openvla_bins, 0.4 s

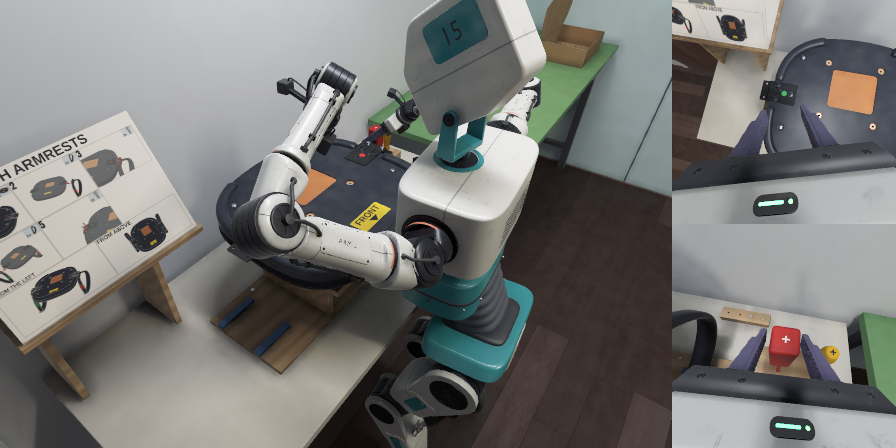R 129 -312 1675, -55 27 79, 58 -55 60, 64. L -104 -90 991, -40 59 70, 31 -63 71, 61. Base. Camera 1057, -3 -75 -66

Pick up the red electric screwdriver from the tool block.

128 129 129 128 128 128 47 128 128 128 128 128 128 121 128 128 128
